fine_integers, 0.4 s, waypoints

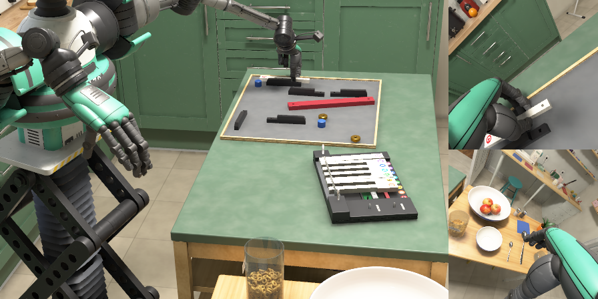R 402 -332 339, 1 0 -100, 100 1 1, 96, tips 15 -12 123, 21 106 124, 4 106 125, -13 107 122, -28 104 102. L 244 837 22, 0 1 -100, 24 -97 -1, 8, tips 15 -35 124, 24 -58 126, 7 -59 125, -10 -40 60, -21 -39 54. Base. Camera 1086 -1215 915, -42 78 -46, 89 45 -4
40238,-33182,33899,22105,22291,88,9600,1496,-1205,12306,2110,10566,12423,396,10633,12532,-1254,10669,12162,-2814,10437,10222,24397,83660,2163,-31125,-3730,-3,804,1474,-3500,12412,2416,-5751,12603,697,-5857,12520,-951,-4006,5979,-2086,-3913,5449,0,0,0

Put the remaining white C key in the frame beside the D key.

40246,-33178,33897,22106,22292,86,9600,1492,-1200,12307,2112,10562,12425,393,10631,12533,-1256,10666,12164,-2815,10434,10224,24728,83164,4776,-31160,-3466,6,0,1740,-5214,11805,2193,-4671,12196,621,-5063,12187,-951,-4106,5679,-2086,-4013,5249,3,-12,0
